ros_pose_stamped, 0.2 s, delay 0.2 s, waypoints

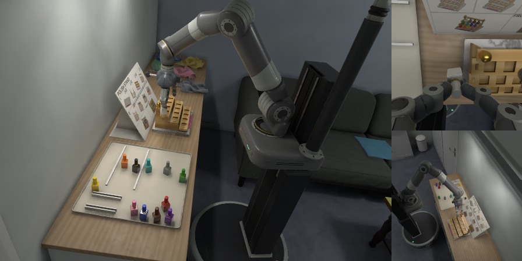R 495 -292 1005, -1 -4 -100, -22 -98 5, 10, tips 0 -18 175, 30 98 176, 0 15 177, -30 98 176. Base. Camera 558 920 1687, -16 -81 -57, -99 10 13
pose: {position: {x: 0.4948, y: -0.2924, z: 1.0046}, orientation: {x: 0.994, y: -0.108, z: -0.004, w: 0.023}}
gripper: {position: 0.0098}
thumb: {thumb_x: 0.0000, thumb_y: -0.0184, thumb_z: 0.1749}
index: {index_x: 0.0303, index_y: 0.0976, index_z: 0.1755}
middle: {middle_x: 0.0000, middle_y: 0.0147, middle_z: 0.1770}
ring: {ring_x: -0.0303, ring_y: 0.0979, ring_z: 0.1756}
base: {forward: 0.0000, left: 0.0000, turn_left: 0.000}

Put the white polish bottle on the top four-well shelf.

pose: {position: {x: 0.4806, y: -0.3781, z: 0.9905}, orientation: {x: 0.985, y: -0.169, z: -0.002, w: 0.023}}
gripper: {position: 0.0000}
thumb: {thumb_x: 0.0000, thumb_y: -0.0089, thumb_z: 0.1715}
index: {index_x: 0.0303, index_y: 0.0972, index_z: 0.1757}
middle: {middle_x: 0.0000, middle_y: 0.0002, middle_z: 0.1710}
ring: {ring_x: -0.0303, ring_y: 0.0978, ring_z: 0.1757}
base: {forward: -0.0003, left: 0.0000, turn_left: 0.000}
